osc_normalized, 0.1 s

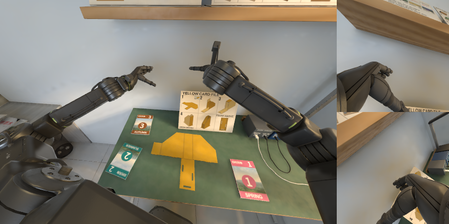R 611 79 530, 59 76 -26, 71 -65 -27, 81, tips 13 -10 103, 18 89 104, 3 90 105, -11 90 102, -24 88 86. L 569 292 478, 66 -64 -40, -75 -52 -41, 81, tips 13 10 103, 18 -89 104, 3 -90 105, -11 -90 102, -24 -88 86. Base. Head 22 44. Camera 130 33 734, 66 27 -70, 37 -93 0

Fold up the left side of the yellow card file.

[0.000, 0.000, 0.000, 0.000, 0.000, 0.000, -1.00, 0.000, 0.000, 0.000, 0.000, 0.000, 0.000, 0.000, 0.000, 0.000, 0.000, 0.000, 0.000, 0.000, 0.000, 0.000, 0.028, -0.052, -0.320, 0.239, -0.103, -0.124, -1.00, 0.000, 0.000, 0.000, 0.000, 0.000, 0.000, 0.000, 0.000, 0.000, 0.000, 0.000, 0.000, 0.000, 0.000, 0.000, 0.000, 0.000, 0.000, 0.000, 0.000]
